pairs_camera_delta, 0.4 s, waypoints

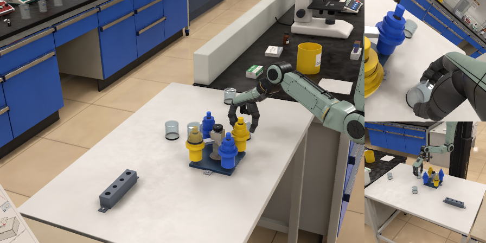R 226 16 1849, 3 89 46, -78 -27 57, 45, tips 19 22 148, 31 86 150, 8 87 150, -13 48 79. Base. Camera 1755, -3 -89 -46

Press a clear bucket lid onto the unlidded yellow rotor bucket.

position x=+0 y=-8 z=-6 grip=-17 thumb thumb_x=+2 thumb_y=+24 thumb_z=-5 index index_x=-1 index_y=-12 index_z=-2 middle middle_x=+0 middle_y=-12 middle_z=-3 ring ring_x=+0 ring_y=+0 ring_z=-6
